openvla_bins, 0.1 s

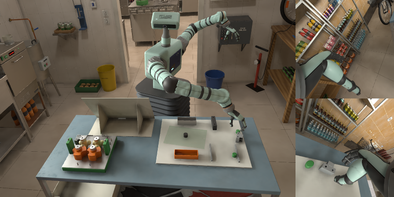R 503 161 1352, 8 84 53, 76 29 -58, 44, tips 13 11 104, 20 68 105, 6 68 105. L 668 -468 1919, 9 85 52, -86 -20 47, 81, tips 13 10 103, 18 -89 104, 3 -89 105. Base. Camera 1003, -9 -85 -53

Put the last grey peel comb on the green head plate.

131 129 129 127 119 122 142 128 128 128 128 128 128 128 128 128 128 128 128 128 128 128 255 128 128 128 128 128 128 128 128 128 128 128 128
